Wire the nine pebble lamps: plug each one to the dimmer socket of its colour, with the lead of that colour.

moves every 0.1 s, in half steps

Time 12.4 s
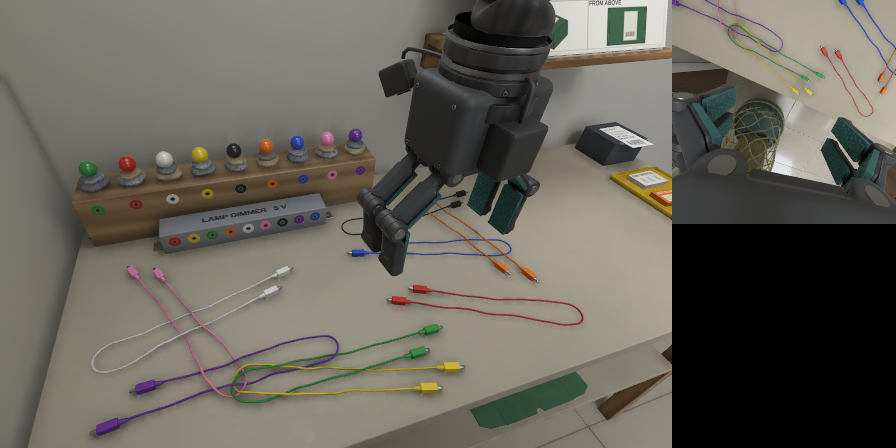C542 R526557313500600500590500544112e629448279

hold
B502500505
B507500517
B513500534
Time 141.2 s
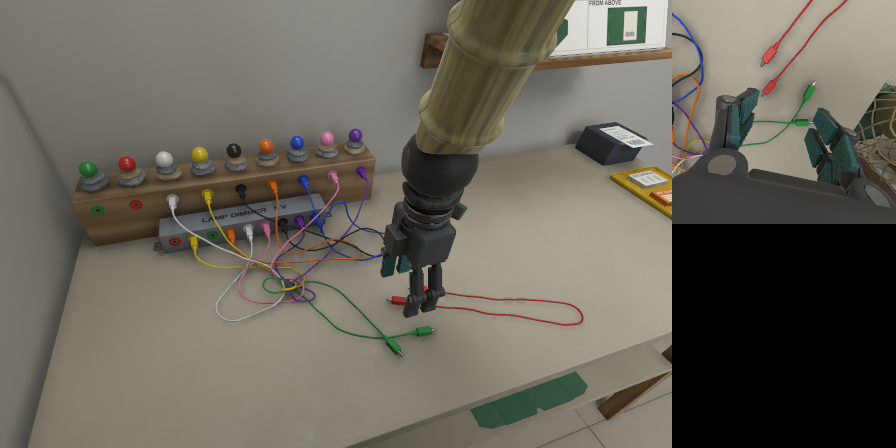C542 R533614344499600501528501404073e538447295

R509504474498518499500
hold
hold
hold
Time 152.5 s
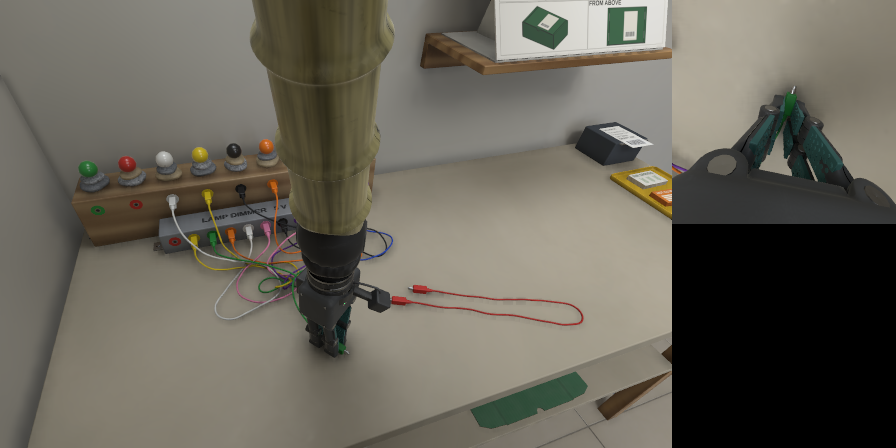C542 R501632333500600500445500416011e502465285

hold
R500482500
R496460501500496500500
R473434508500482500500
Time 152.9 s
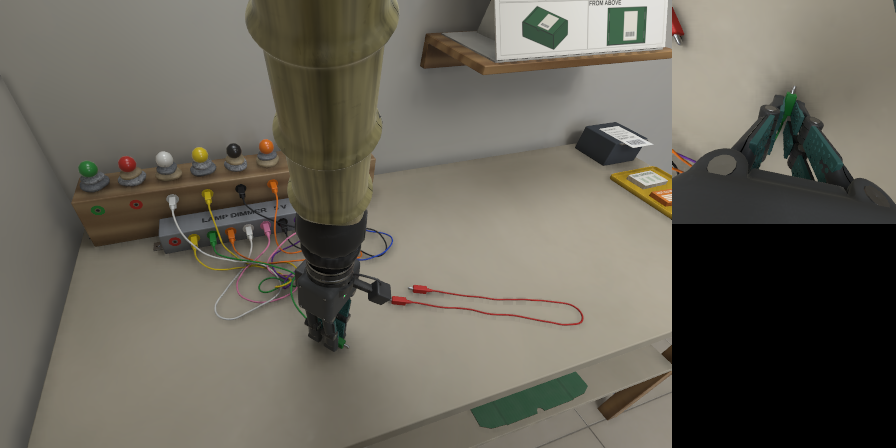C542 R500627334499600500447500415011e502463281

R447424518500464500500
R415442530499444498500
R394470536499430498500e488508495
R385486541500424500500e493516519
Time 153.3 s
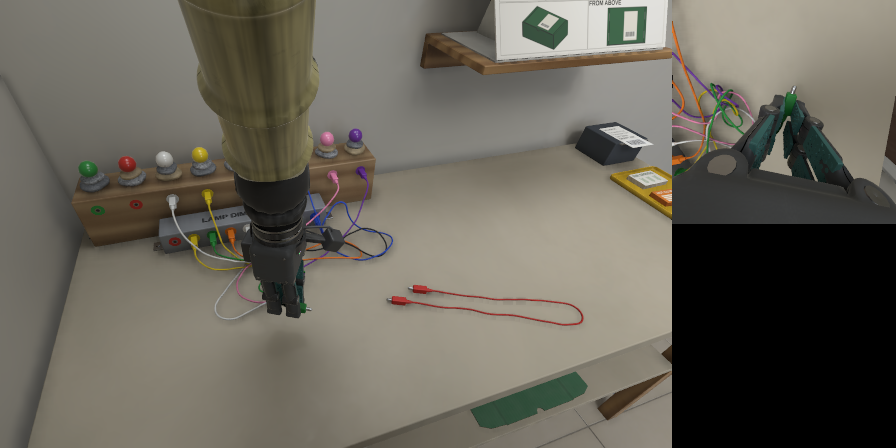C542 R481616340501600500489500401011e500461272

R384486543499422502500e493520527
R385486541499422502500
R382484539501422502500
R383486541501422502500
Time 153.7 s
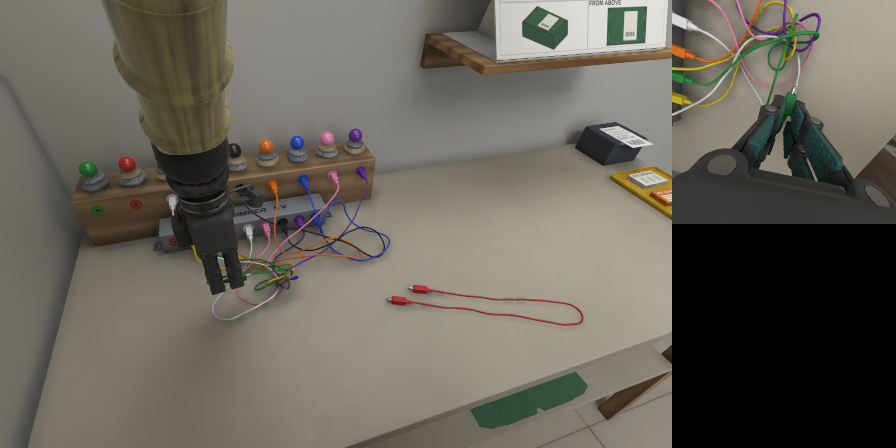C542 R456613349501600500546500411011e497466278

R383486541499420502500
R385486541499422502500
R385486541499422504500
R382486539499422504500
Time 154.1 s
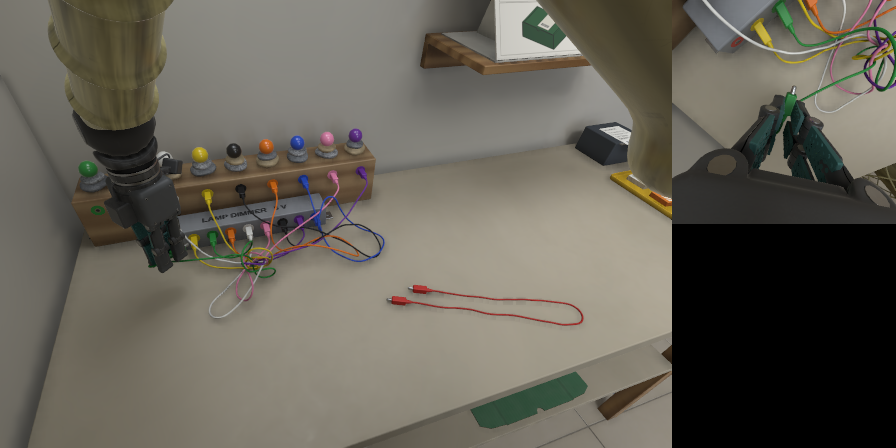C542 R431609358500600499588499452011e495475288

R382486539501422502500
R382488539501422502500
R385488541501424502500
R392496543499430502500
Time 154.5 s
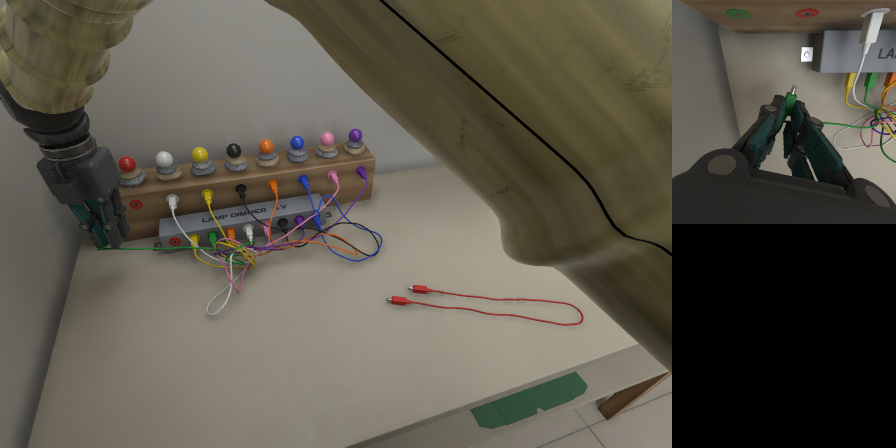C542 R406606367501600499600499508011e490492299

R404506543499440502500
R437520540501462502500
R469526530501484504500
R490518516
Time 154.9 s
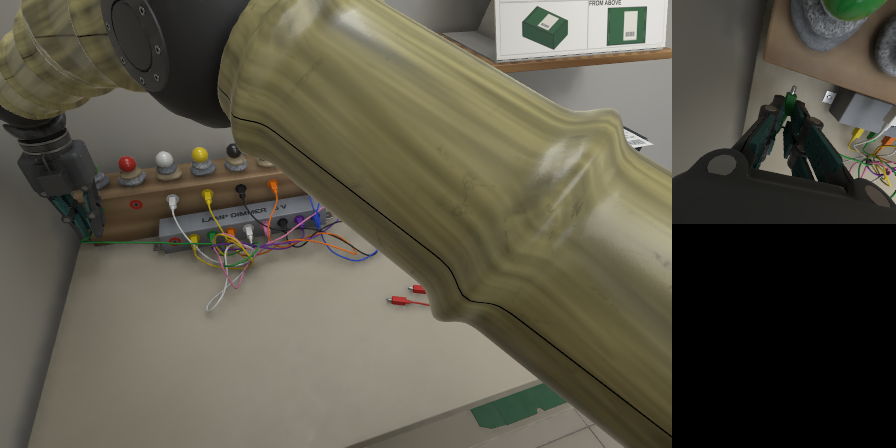C542 R395610375500600499595500531011e485513307

R499506504
hold
hold
hold
hold
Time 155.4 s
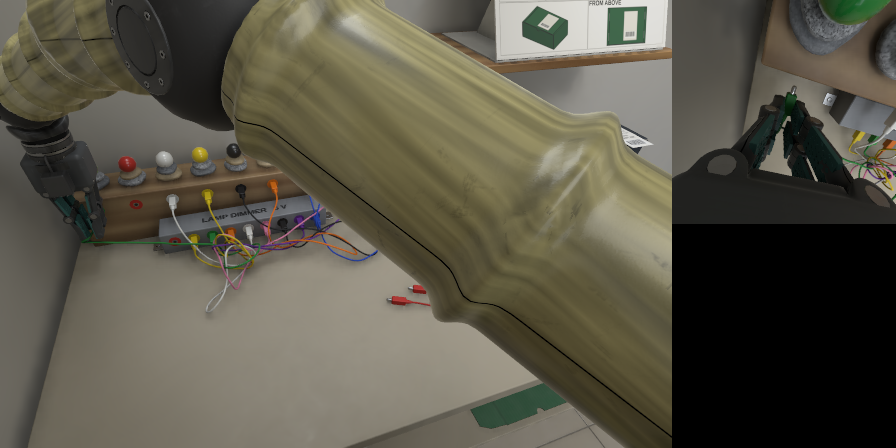C542 R395611375500600499595500531011e485513307

R497498505
R496496514
R495498518
R494500516
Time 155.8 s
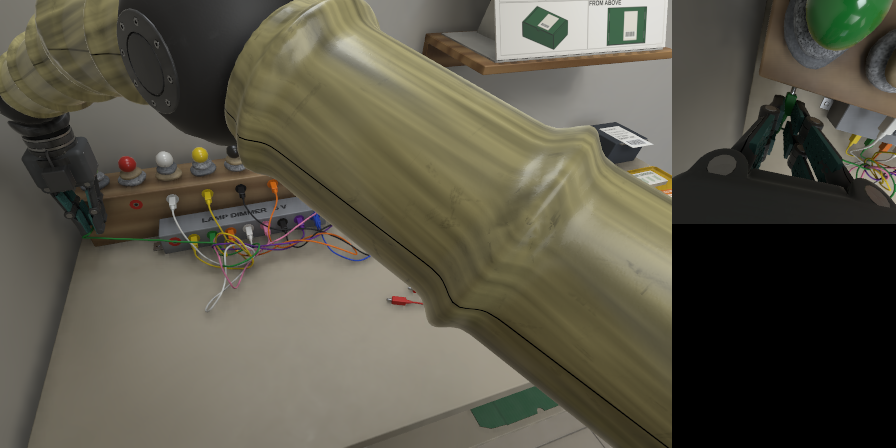C542 R394610378500600499595500531011e485516308

R494500516
R493498519502500501500
R493498519
R495498518
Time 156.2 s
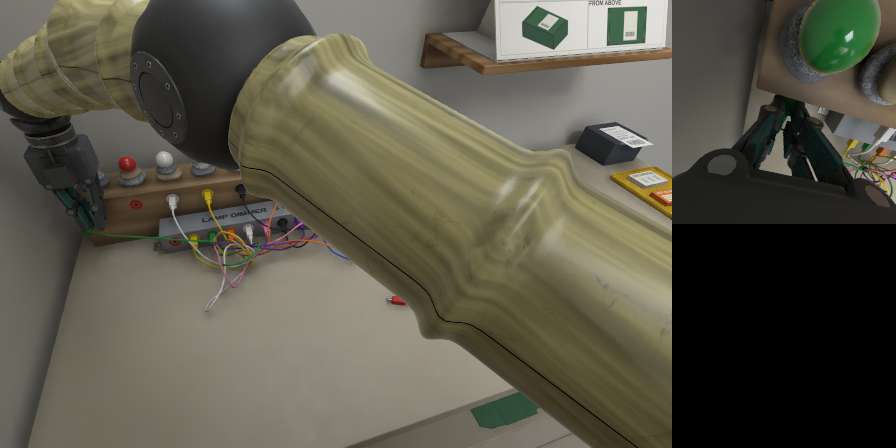C542 R393611380500600499595500531011e484522310

R495498512
hold
hold
R497498505
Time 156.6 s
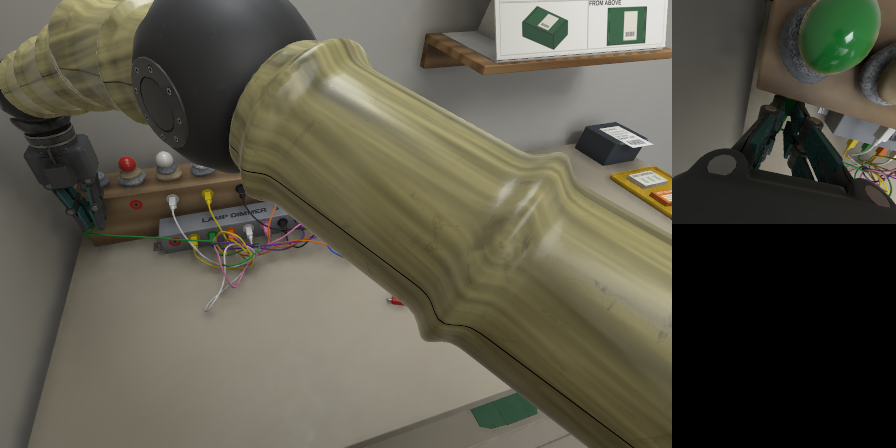C542 R393611380500600499595500531011e484522310

R500498500502500501517
hold
hold
hold
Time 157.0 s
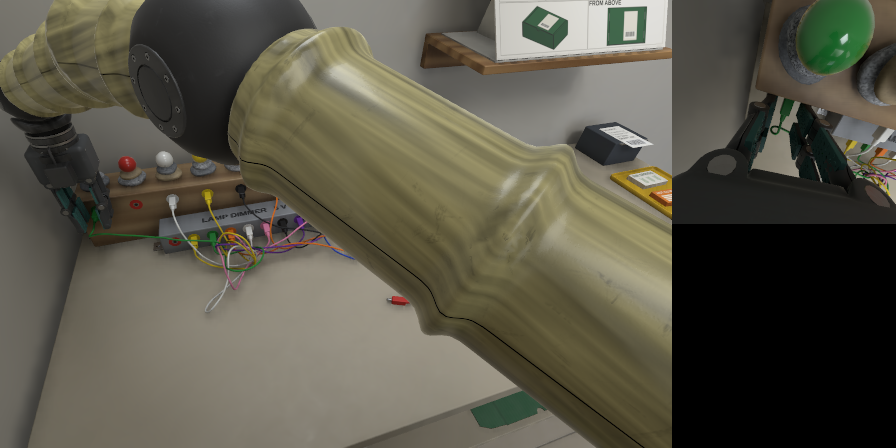C542 R393610380500600499595500531028e485520310

R499496498
R503482495
R509466489
R534460475500498500500
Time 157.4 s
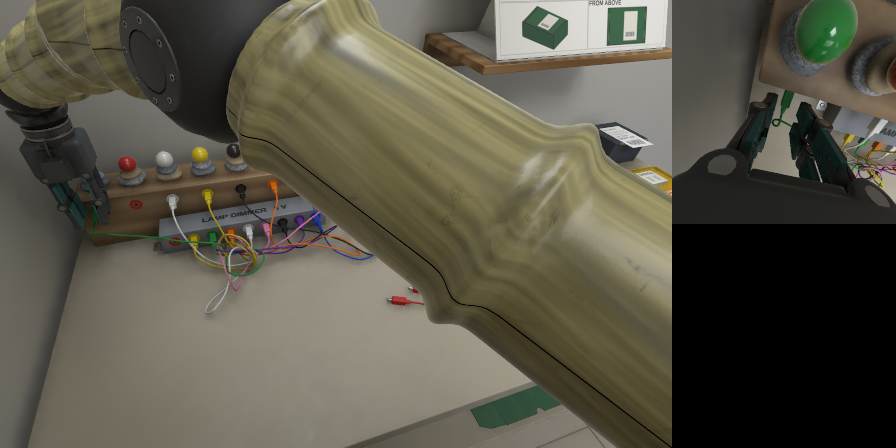C542 R394606378500600500595500531028e485516309

R564464464500494500505
R595480467500486500500
R615496478500478500508
R623508484499472498500
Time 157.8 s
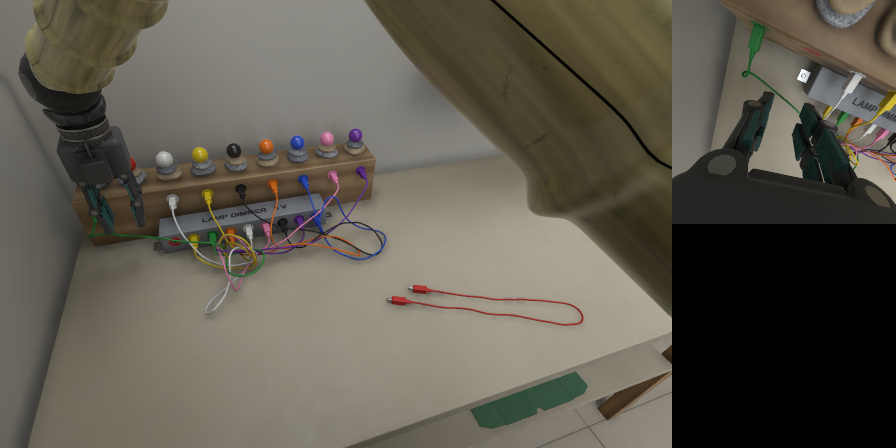C542 R415603372499600500590501543037e496491306

R624510488499472498504
R621510487498472499500
R621508487498472499504e582442523
R622508489499472498500e584448523
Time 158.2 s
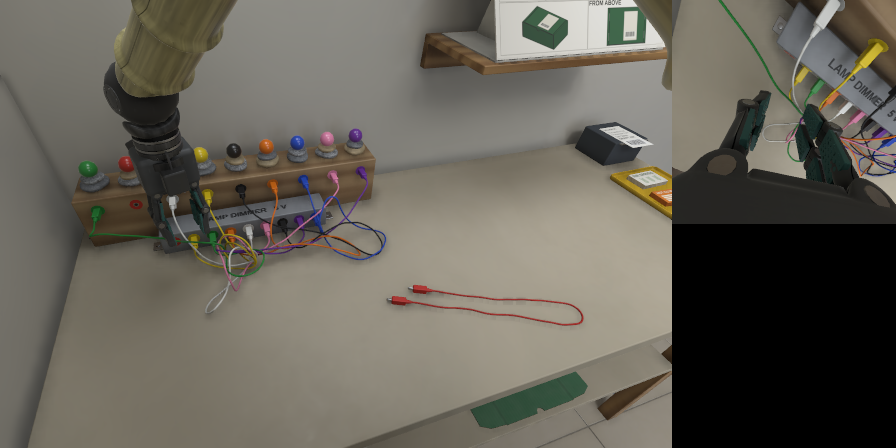C542 R441606369499600500580501561045e513475310

R622510489499472498503
R623510486499472498500
R623508486499472498504
R623508486499472498500
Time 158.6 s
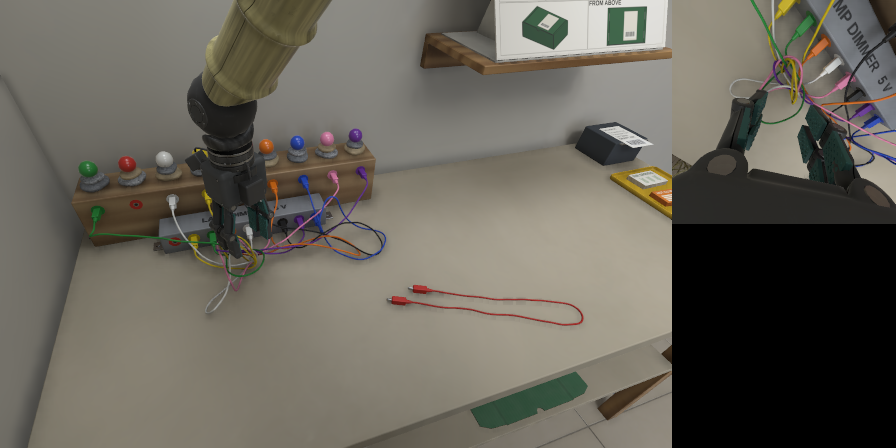C542 R468608366499600500565500576052e531465314

R621510487499472498503
R621510487499474498500
R621508487499474498504
R621508487499472498500
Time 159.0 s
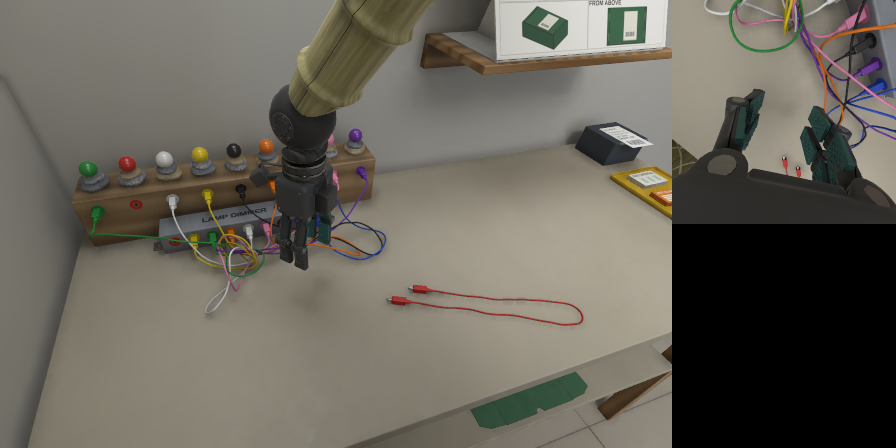C542 R494610363500600500548500588060e550459316

R621510487499472498504
R621510487499472498500
R621508487499472498503e597488509
R621508487499474498500
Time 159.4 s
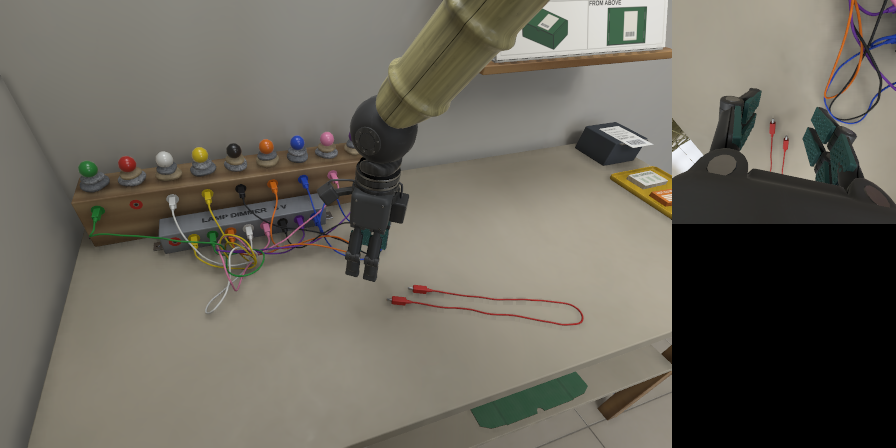C542 R520612360500600500529500596067e570456318

R622508489499474498503
R617510488499474498500
R611508488499474498500
R589506490499480498500
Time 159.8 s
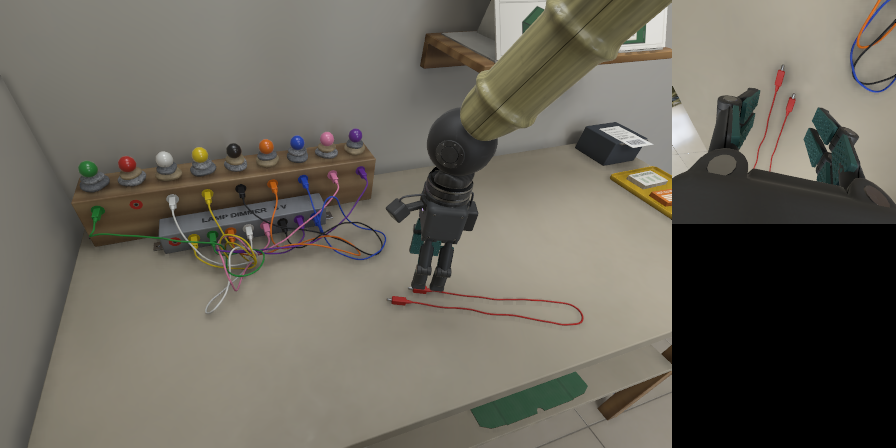C542 R545614357499600499510501600070e591454318

R561504494501488498500
R533502498501494498500
R511498501501498498503
hold
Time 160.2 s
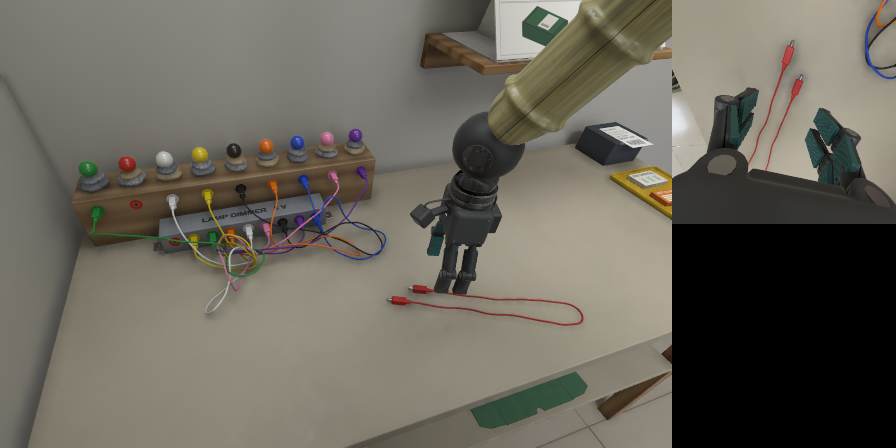C542 R551615357500600500505500600073e597454317

hold
hold
hold
R495516504500502500460
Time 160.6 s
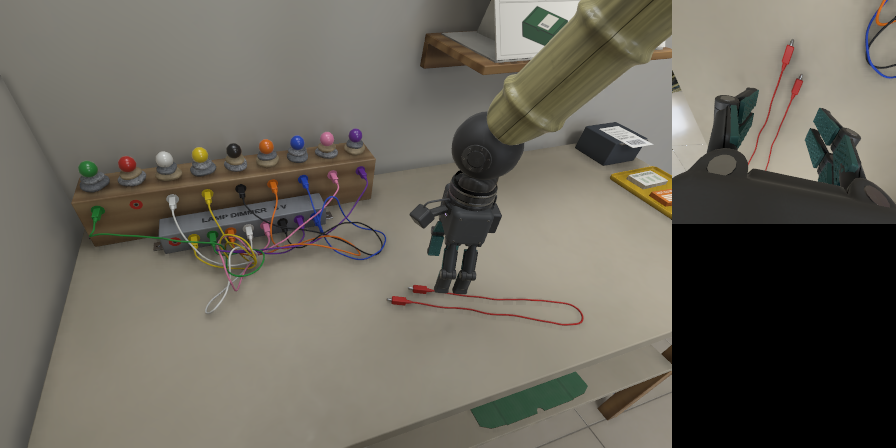C542 R551615357500600500506500600073e596454316

R490536509500504500460
R488558516500506500460
R489570518500508500464
R492562509
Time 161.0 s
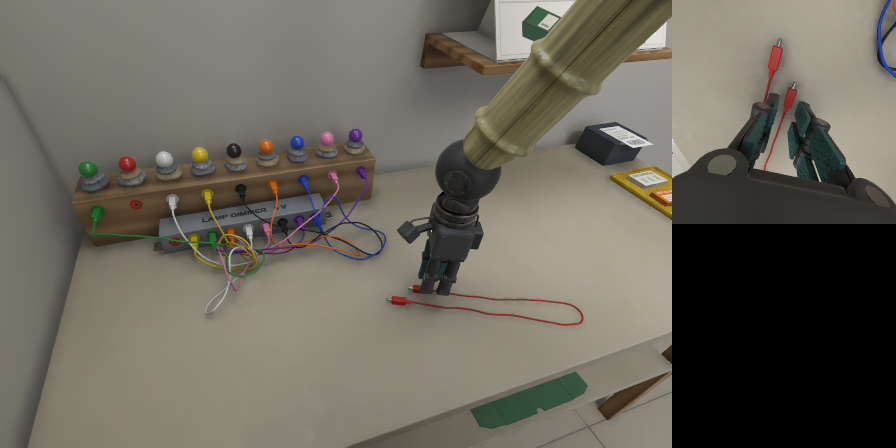C542 R549628360501600500510500599024e587461325

R497544503
R499522498
hold
hold
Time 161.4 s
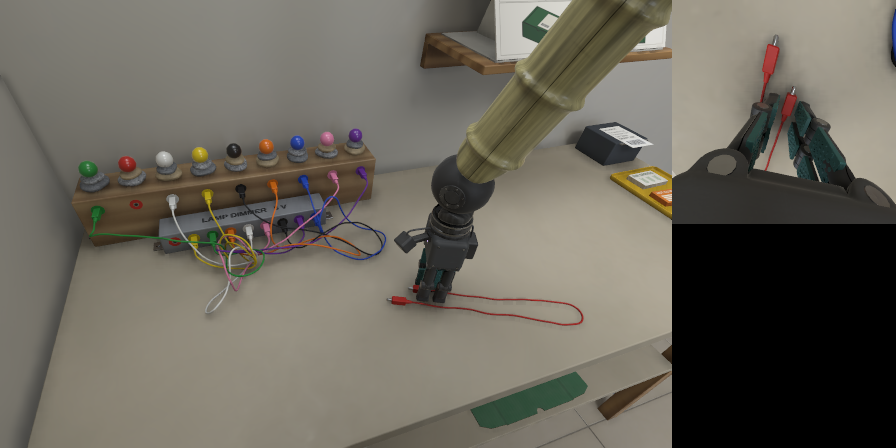C542 R548632361500600500510500599024e583464328

hold
R499500498500500500490
R499500498500500500490
R500500500500500500490
R500500500500500500487
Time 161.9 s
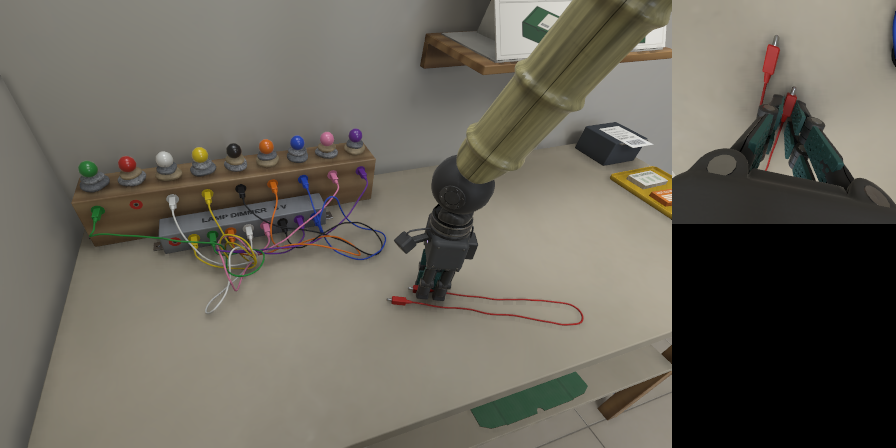C542 R548632361500600500510500599014e583465328

hold
hold
hold
hold
R499480498e520490490
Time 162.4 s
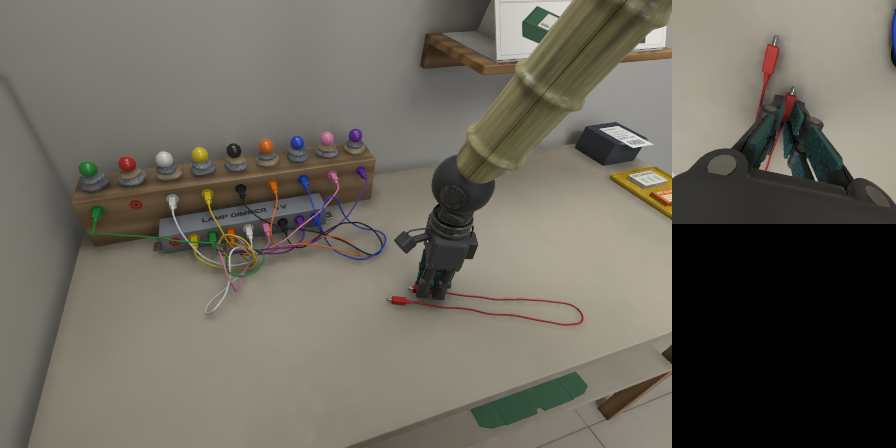C542 R548632361500600500511500599011e583465328

R496458499500502500500
R473434502500508500500
R443426505499516498500
R409446509499524498500
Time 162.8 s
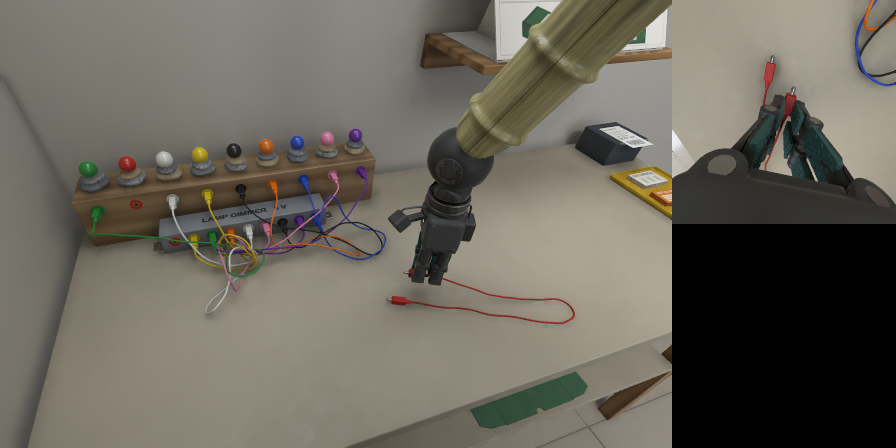C542 R543620361500600500517500599011e586458322

R386474509500530500500
R376488512500534500500
R374490513501534502500
R376488510501534502500
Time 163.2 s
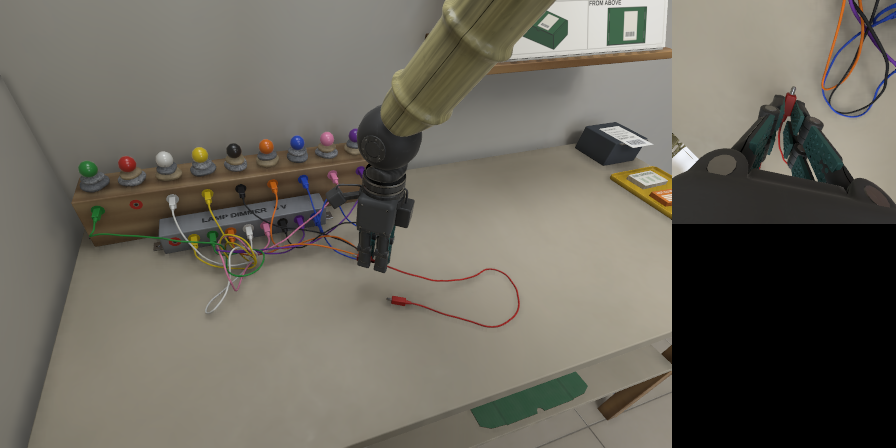C542 R518616363501600500539500592011e566458320

R376488510501534502500e413516495
R374490511501534502500e414518492
R376492510501534502500e411520489
R376490510501534502500e410522485
